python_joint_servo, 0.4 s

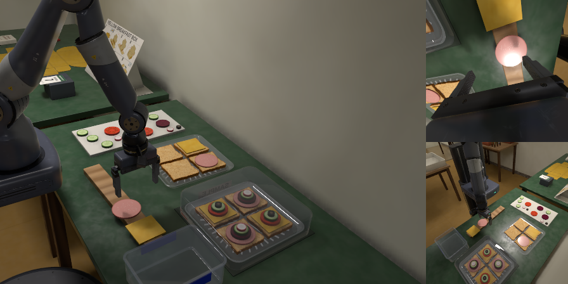R joints 33 42 113 1 25 53, 344 -182 890, 0 0 -100, -100 -6 0, 109. Torso joints 586. Base. Camera -27 -1044 1599, 51 69 -51, 83 -56 6
arm.servo_j([0.572, 0.738, 1.971, 0.012, 0.431, 0.923])
arm.gripper.move(0.109)
torso.move(0.586)
base.move(0.000, 0.000, 0.000)

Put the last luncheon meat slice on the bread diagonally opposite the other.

arm.servo_j([0.672, 0.790, 2.039, -0.002, 0.317, 0.836])
